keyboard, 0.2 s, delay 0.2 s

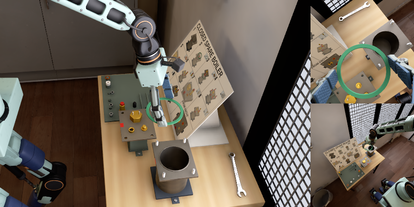R 66 707 696, 30 95 -6, -20 0 -98, 109. Base. Camera 1735, 3 70 71, 100 -5 0

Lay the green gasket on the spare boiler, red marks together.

> d11 f25 s31 q3 x4
